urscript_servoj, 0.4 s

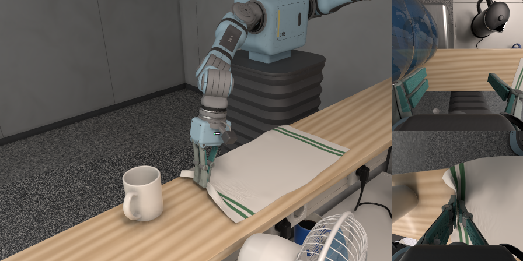R joints 46 55 49 25 -96 150, 375 -656 23, 3 -26 -96, 11 96 -26, 3. L joints 102 -14 13 3 -114 15, 535 86 225, 0 0 -100, 0 -100 0, 120. Torso joints 489. Camera 960 -1103 511, -72 53 -44, 62 78 -6
servoj([0.8034, 0.9533, 0.8528, 0.4281, -1.6737, 2.6129]) # right
rq_move(249) # right
servoj([1.7723, -0.2395, 0.2284, 0.0527, -1.9953, 0.2577]) # left
rq_move(0) # left
set_torso([0.489])

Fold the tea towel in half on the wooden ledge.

servoj([0.7538, 0.9689, 0.8226, 0.2621, -1.4545, 2.6050]) # right
rq_move(246) # right
servoj([1.7700, -0.2386, 0.2324, 0.0522, -1.9974, 0.2568]) # left
